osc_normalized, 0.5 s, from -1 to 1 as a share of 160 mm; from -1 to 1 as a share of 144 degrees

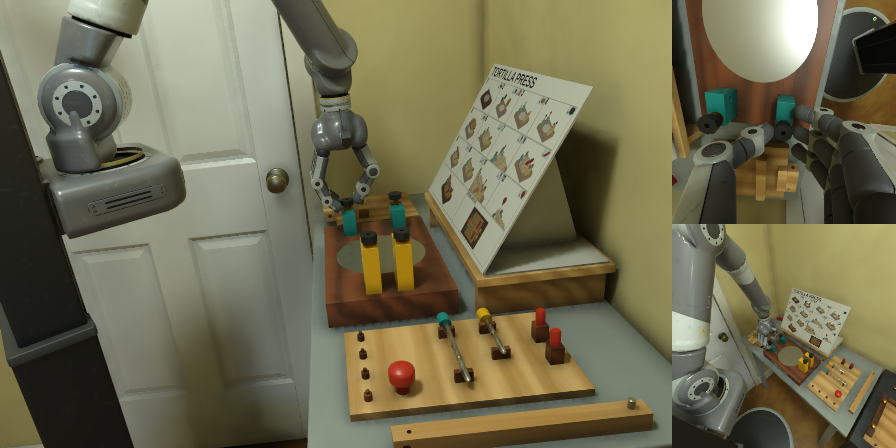R 479 -84 122, 0 0 -100, -87 50 0, 25, tips 0 -26 176, 30 23 178, 0 22 178, -30 22 178. Base. Camera -100 -926 461, 51 78 -36, 81 -58 -11

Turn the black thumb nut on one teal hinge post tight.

[0.004, 0.000, -0.004, 0.000, -0.001, -0.312, 0.94, 0.000, 0.167, -0.088, 0.000, -0.078, -0.032, 0.000, -0.088, -0.038, 0.000, -0.076, -0.040, 0.000, 0.000, 0.000]
